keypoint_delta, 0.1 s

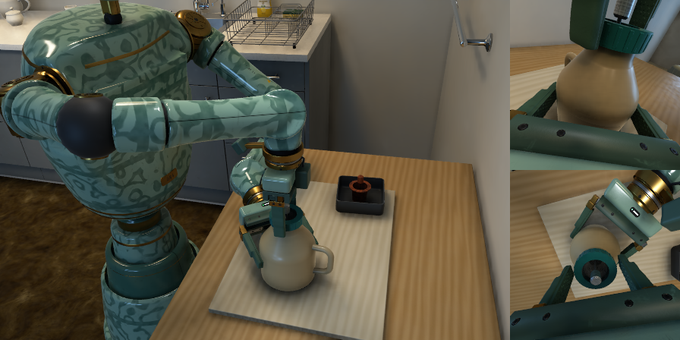R 22 538 678, 0 100 1, 29 -1 96, 74. L 22 630 682, 36 26 -90, -93 0 -37, 107. Base. Camera 699, -3 54 84, 100 6 0

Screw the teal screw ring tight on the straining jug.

R501500500506499524492499474 L500500500513500506486498495
